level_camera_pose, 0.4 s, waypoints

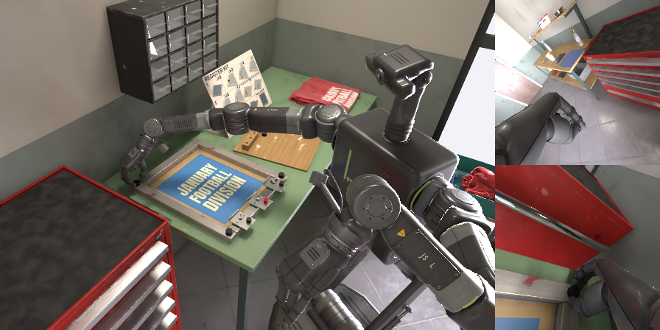R -373 930 1069, 0 100 0, -80 0 -61, 17, tips 14 29 125, 24 61 125, 6 61 125, -10 43 56, -22 42 51. L 107 574 373, 0 100 0, 87 0 49, 0, tips 13 -49 121, 21 -45 123, 5 -50 125, -12 -51 122, -28 -88 110. Base. Camera 975, 3 61 79, 100 -5 0
R407733517500600500420500439017t500500500i500500500m500500500r500500500l500500500 L527643343500600500587500549000t500500500i500500500m500500500r500500500l500500500 B500500500

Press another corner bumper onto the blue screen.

R407732517500600500420500439025t500495500i500506500m500506500r500499500l501500500 L527644343500600500587500549001t508467477i498518490m500512494l500501501
